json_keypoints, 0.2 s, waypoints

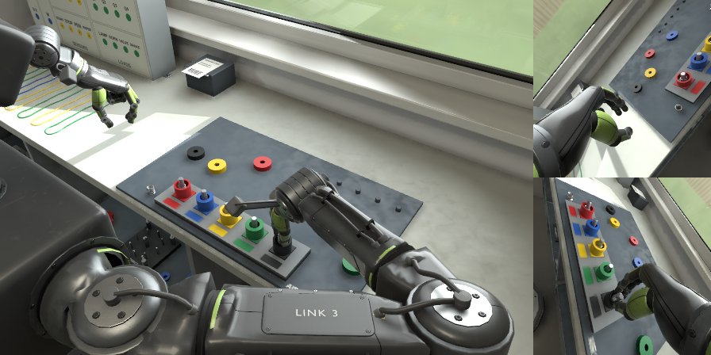R 408 -144 67, 0 -1 -100, 71 71 -1, 9, tips 15 33 124, 24 58 125, 6 56 125, -10 43 56, -22 42 51. L 408 320 158, -1 0 -100, -94 34 1, 31, tips 15 -24 124, 24 -70 125, 6 -70 125, -10 -40 66, -21 -39 60. Base. Camera -62 -485 709, 59 48 -65, 61 -79 -2
{"right": {"points": [408.5, -142.9, 187.4, 397.9, -154.6, 67.6, 418.3, -134.1, 67.3], "thumb": [14.9, 33.0, 124.1], "index": [23.8, 58.0, 125.2], "middle": [6.2, 55.6, 125.5], "ring": [-10.1, 42.8, 56.1], "little": [-21.7, 41.9, 50.6]}, "left": {"points": [409.5, 320.3, 278.4, 384.0, 328.7, 158.8, 431.5, 311.4, 158.1], "thumb": [14.7, -24.2, 124.4], "index": [24.1, -69.8, 125.5], "middle": [6.4, -69.8, 124.8], "ring": [-9.7, -40.3, 65.9], "little": [-21.3, -38.6, 59.8]}, "base": [0.0, 0.0, 0.000]}

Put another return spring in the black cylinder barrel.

{"right": {"points": [408.8, -142.9, 187.9, 396.6, -156.2, 68.2, 419.9, -132.8, 67.7], "thumb": [15.0, 29.9, 124.0], "index": [23.7, 61.5, 125.2], "middle": [6.2, 59.1, 125.5], "ring": [-10.3, 43.0, 56.1], "little": [-21.3, 41.9, 50.5]}, "left": {"points": [409.7, 320.0, 278.4, 384.2, 328.5, 158.8, 431.7, 311.2, 158.1], "thumb": [14.7, -23.8, 124.3], "middle": [6.3, -69.7, 124.7], "little": [-21.0, -39.1, 59.4]}, "base": [0.1, -0.1, 0.000]}
